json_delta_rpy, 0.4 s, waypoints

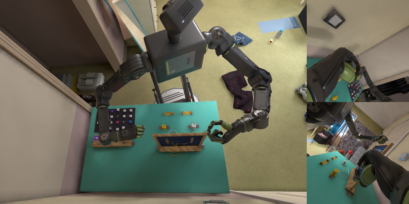R 308 -322 173, 6 64 -76, 5 76 64, 6, tips 17 32 106, 18 62 108, 6 43 74, -10 41 65, -21 39 59. L 482 -33 454, -61 -80 3, -79 61 9, 0, tips 19 -38 106, 19 -52 108, 6 -45 63, -10 -43 56, -22 -42 51. Base. Camera 636 -207 1206, -42 0 -91, 30 94 -14

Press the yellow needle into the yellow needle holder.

{"right": {"thumb": {"thumb_x": 0.4, "thumb_y": -0.2, "thumb_z": 0.3}, "index": {"index_x": 0.0, "index_y": -0.2, "index_z": 0.0}, "middle": {"middle_x": 0.0, "middle_y": 0.3, "middle_z": -0.2}, "ring": {"ring_x": 0.0, "ring_y": 0.0, "ring_z": -0.2}, "little": {"little_x": -0.4, "little_y": 0.0, "little_z": -0.7}}, "left": {"position": {"x": -5.5, "y": -0.5, "z": -4.2}, "rotation": {"roll": -8.2, "pitch": -7.2, "yaw": 0.0}, "thumb": {"thumb_x": 2.0, "thumb_y": -10.0, "thumb_z": -5.1}, "index": {"index_x": 2.0, "index_y": 9.0, "index_z": -6.1}, "middle": {"middle_x": 0.0, "middle_y": -0.1, "middle_z": 0.5}, "ring": {"ring_x": -0.2, "ring_y": 0.2, "ring_z": 0.2}, "little": {"little_x": 0.4, "little_y": 0.0, "little_z": 0.4}}}
